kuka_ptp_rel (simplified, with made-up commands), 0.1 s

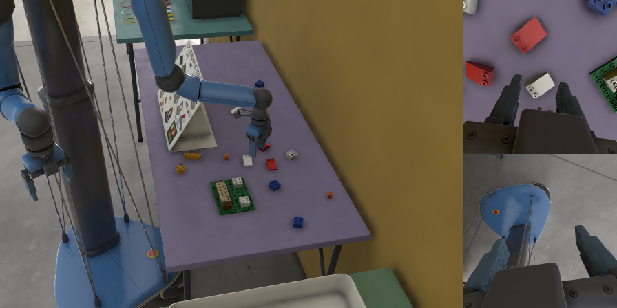R joints 6 -32 143 0 -111 -6, 229 -231 1026, 0 0 -100, 0 -100 0, 94. L joints 50 3 80 1 -83 -36, 317 495 836, 1 -1 -100, 24 -97 1, 49. Torso joints 834. Base. Camera 1242 -516 1969, -55 53 -65, 66 75 4

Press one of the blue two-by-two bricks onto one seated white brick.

L: PTP_REL {A1 3.06, A2 1.52, A3 -2.21, A4 -0.13, A5 0.23, A6 1.17}
